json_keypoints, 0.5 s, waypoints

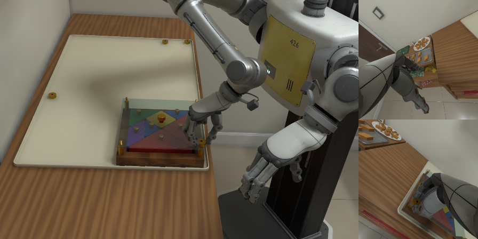R 441 96 95, 1 0 -100, 94 -35 0, 18, tips 16 32 134, 25 66 135, 7 67 135, -11 45 63. L 472 424 234, 0 0 -100, -100 0 0, 104, tips 9 10 133, 25 -112 135, 6 -113 135, -11 -113 131. Base. Camera 943 894 810, -39 -72 -57, -90 43 6
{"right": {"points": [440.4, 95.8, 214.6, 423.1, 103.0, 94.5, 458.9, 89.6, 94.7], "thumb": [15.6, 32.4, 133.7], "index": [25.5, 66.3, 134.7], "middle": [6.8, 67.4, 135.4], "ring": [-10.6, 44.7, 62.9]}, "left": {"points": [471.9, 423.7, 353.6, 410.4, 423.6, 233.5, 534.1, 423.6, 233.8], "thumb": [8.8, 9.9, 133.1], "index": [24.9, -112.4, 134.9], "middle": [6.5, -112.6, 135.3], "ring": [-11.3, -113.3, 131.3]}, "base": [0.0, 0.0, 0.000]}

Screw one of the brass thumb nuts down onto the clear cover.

{"right": {"points": [440.9, 96.5, 214.8, 438.5, 107.6, 94.7, 443.3, 84.2, 94.8], "thumb": [15.6, 44.9, 130.7], "index": [24.3, 60.8, 132.7], "middle": [6.3, 57.9, 131.2], "ring": [-11.1, 46.4, 60.3]}, "left": {"points": [472.5, 423.4, 353.6, 410.5, 423.4, 233.7, 534.2, 423.5, 233.5]}, "base": [1.0, 0.2, 0.001]}
